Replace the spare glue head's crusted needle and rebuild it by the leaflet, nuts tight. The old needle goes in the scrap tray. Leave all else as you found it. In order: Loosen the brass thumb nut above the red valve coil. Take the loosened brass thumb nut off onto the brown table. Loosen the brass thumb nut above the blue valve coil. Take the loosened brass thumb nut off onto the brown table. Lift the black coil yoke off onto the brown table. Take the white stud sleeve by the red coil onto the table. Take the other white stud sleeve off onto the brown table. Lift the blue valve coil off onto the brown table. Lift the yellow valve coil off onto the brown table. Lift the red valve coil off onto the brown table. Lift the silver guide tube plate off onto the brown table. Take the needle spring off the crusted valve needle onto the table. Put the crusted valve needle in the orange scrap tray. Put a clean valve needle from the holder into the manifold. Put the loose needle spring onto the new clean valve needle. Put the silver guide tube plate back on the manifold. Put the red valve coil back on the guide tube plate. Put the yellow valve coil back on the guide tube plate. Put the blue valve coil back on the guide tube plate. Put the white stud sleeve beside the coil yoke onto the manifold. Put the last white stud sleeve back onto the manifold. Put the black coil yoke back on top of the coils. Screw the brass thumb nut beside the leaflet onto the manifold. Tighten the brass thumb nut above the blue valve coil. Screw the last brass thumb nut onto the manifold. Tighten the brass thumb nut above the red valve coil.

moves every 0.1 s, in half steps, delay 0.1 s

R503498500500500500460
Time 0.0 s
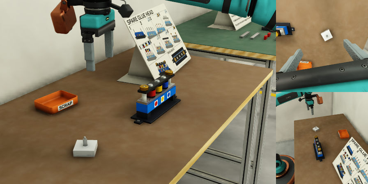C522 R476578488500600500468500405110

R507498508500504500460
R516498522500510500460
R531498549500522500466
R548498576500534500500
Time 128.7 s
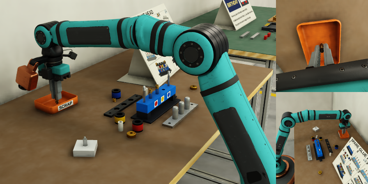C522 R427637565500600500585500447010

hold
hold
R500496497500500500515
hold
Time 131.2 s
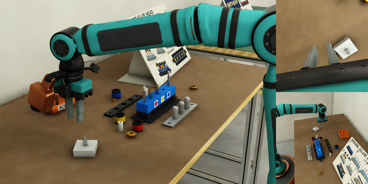C522 R455628502500600500585500447025

R549498396
R536498422
R521498456
hold
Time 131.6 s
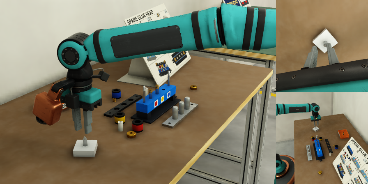C522 R462628487500600500585500447025

hold
R503498500
hold
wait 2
R503510500
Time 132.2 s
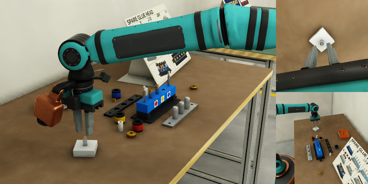C522 R462628487500600500585500447025

R506524499
R506538499
R504544498
R503536500
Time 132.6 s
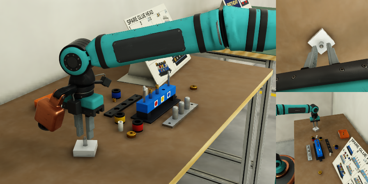C522 R463634487500600500585500447025

R503524500
hold
hold
hold
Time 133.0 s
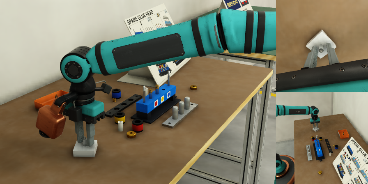C522 R463637487500600500585500447025

R501498498500500500475
hold
hold
hold
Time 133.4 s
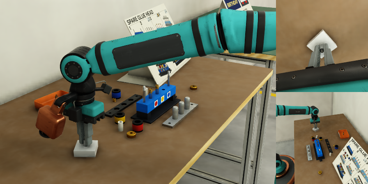C522 R463637486500600500585500447010

R502498501
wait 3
R503478500
R503454500
R508418506
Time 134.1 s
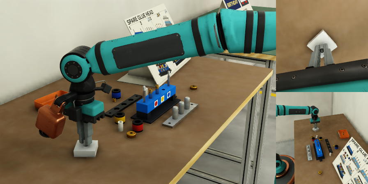C522 R463635487500600500585500447010

R515394519
R533390543
R552400567
R569422588
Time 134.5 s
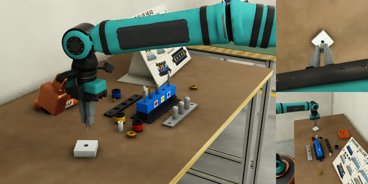C522 R467618492500600499585500447010

R578440599
R583456606
R585466610
R587476611
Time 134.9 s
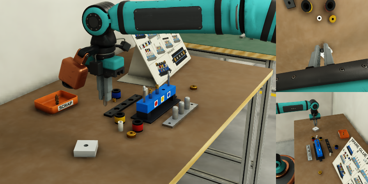C522 R480609509500600499585500447010

R587482614
R587486614
R588488612
R588492612
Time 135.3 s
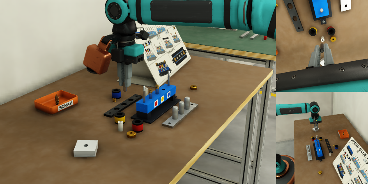C522 R494607527499600499585500447010

R588496612
R587498614
R589500615
R588506612
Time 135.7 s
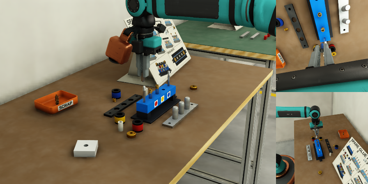C522 R508606546499600499585500447010

R586518608
R574544594
R560568576
R538578546
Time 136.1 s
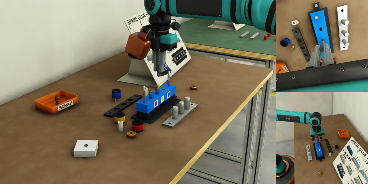C522 R521612562500600499585500447010

R519570522
R506544505
hold
hold
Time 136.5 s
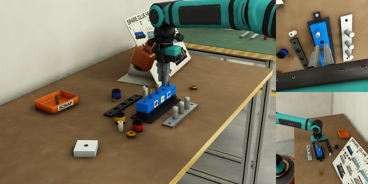C522 R523621565500600500585500447010

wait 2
R501502498
R501506498
R501512498
R501518498
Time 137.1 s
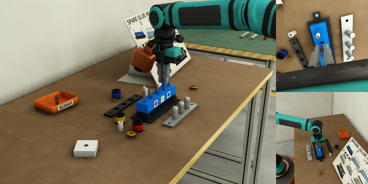C522 R523622565500600500585500447010

R501522498
R502524497
R502518497
hold
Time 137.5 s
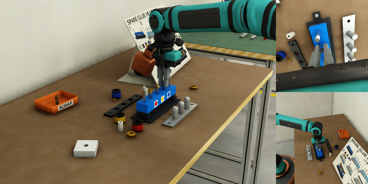C522 R523626565500600500585500447010

hold
hold
R501500498500500500514
hold
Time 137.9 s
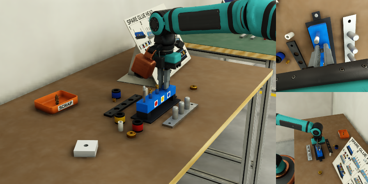C522 R523627565500600500585500447023

R501498498
hold
R501486498
R501468498
R494452498
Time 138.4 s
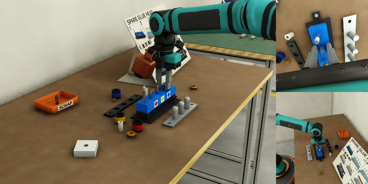C522 R523626565500600500585500447024

R483446499
R454456505
R418472513
R384488520
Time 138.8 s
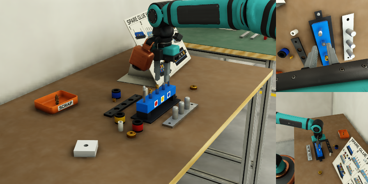C522 R521619566500600500585500447024

R366500521
R360512522
R364526520
R374546520
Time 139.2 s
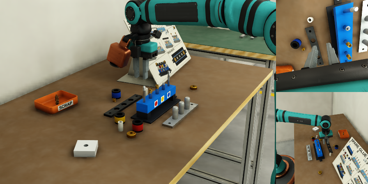C522 R498619570501600500585499447024

R391572518
R418584513
R451582505
R477558500
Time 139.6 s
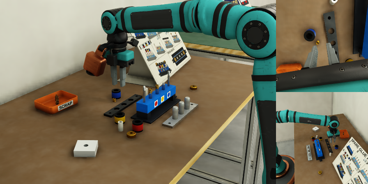C522 R480631573501600499585499447024

R494532498
hold
hold
hold
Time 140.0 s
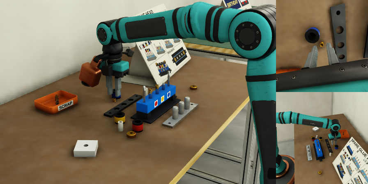C522 R478637573500600500585500447024

hold
R501506498
R501516498
R500526497
R500528497
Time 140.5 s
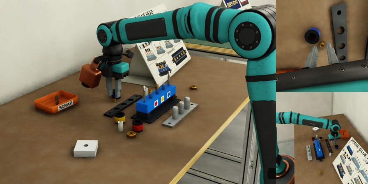C522 R478639573500600500585500447024

R501524496
R501514498
R501506498
R501500498
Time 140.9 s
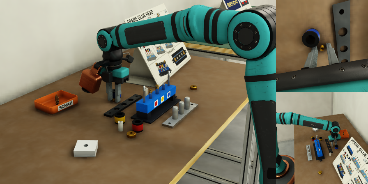C522 R478643573500600500585500447024

R502498497500500500484
hold
hold
hold
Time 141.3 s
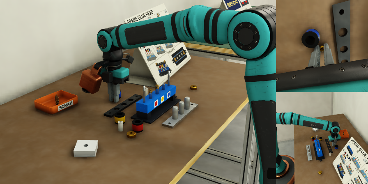C522 R478643573500600499585500447011

hold
R501498498500500500497
R501498498500500500504
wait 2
R501476498
R505450496
R522414494
R544392491
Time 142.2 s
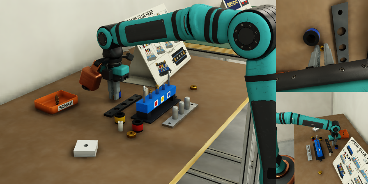C522 R479637573500600499585500447011

R578394484
R606410480
R627438476
R638458474
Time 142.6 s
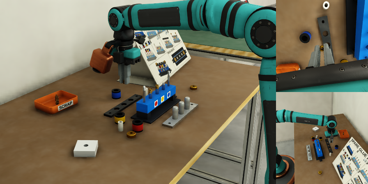C522 R491623571500600499585500447011

R643478473
R643488473
R623496478501500498500
R595498481
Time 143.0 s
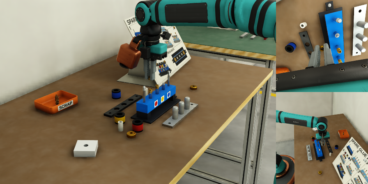C522 R516619566499600500585500447011

R554500488
hold
R508498496
hold
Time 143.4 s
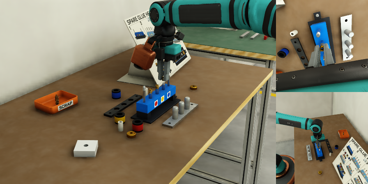C522 R523619565500600500585500447011

hold
hold
R501504498
R501512498
R501518498
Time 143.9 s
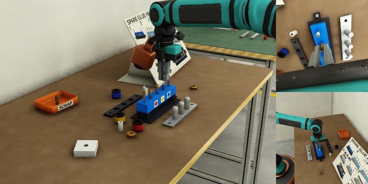C522 R523620565500600500585500447011

R501520498
hold
R500506497
hold
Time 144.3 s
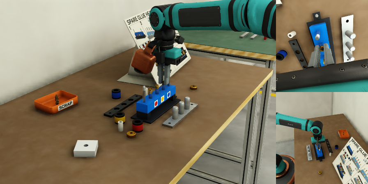C522 R523623565500600500585500447011

hold
hold
R501498498500500500514
hold
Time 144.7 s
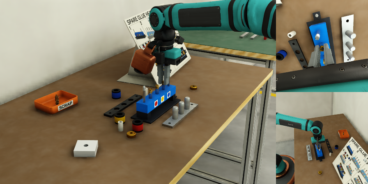C522 R523623565500600500585500447011

hold
hold
R502494497
R502482497
R504466495
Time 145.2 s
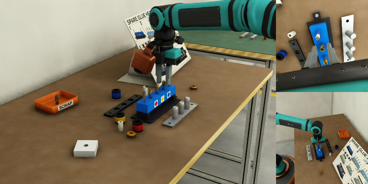C522 R523623565500600500585500447025

R512460481
R523464460500500500527
R543478427
R558492404
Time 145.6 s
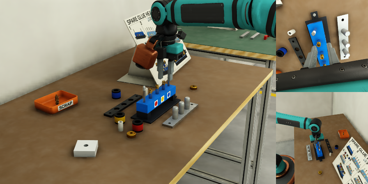C522 R526617560500600500585500447048

R565518394
R561542400
R543556430
R523556460
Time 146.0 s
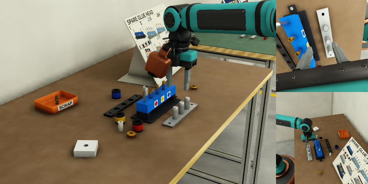C522 R536622544500600500585500447052

R509538484
R504520495
hold
hold
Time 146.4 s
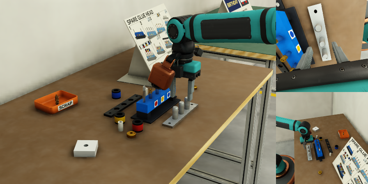C522 R537628542500600500585500447052

hold
R503510500502502501500
R504526501
R504548501
R503562500500502500500
